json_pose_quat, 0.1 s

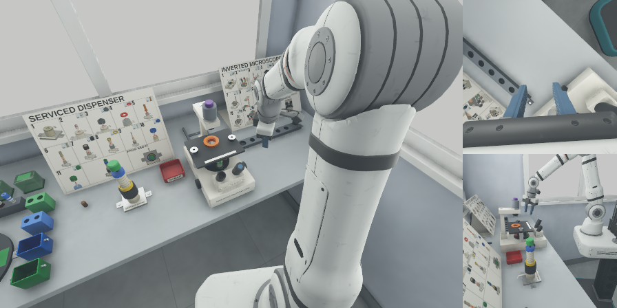R 539 -46 1028, 20 -14 -97, -88 41 -24, 40. Base. Camera 4 141 1525, 69 -8 -72, -11 -99 0
{"arm": {"position": [0.539, -0.046, 1.028], "rotation": [0.049, -0.530, 0.839, -0.112], "gripper": 0.040}, "base": [0.000, 0.000, 0.000]}

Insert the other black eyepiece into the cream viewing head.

{"arm": {"position": [0.591, -0.092, 1.016], "rotation": [0.015, -0.581, 0.803, -0.132]}}
